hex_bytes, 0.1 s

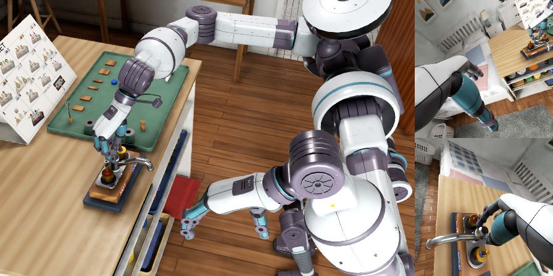R -228 952 930, 0 100 0, -74 0 -68, 0, tips 5 45 153, 40 72 154, 9 56 88. L 83 698 488, -1 100 0, 100 1 -6, 119, tips 21 14 152, 30 -130 154, 6 -130 154. Camera 1927, 4 68 73, 100 -6 0

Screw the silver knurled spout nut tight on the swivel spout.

801800800800800800FFF80E7EA8067FA811806800800800800800800800800800000800800800800800800800800800
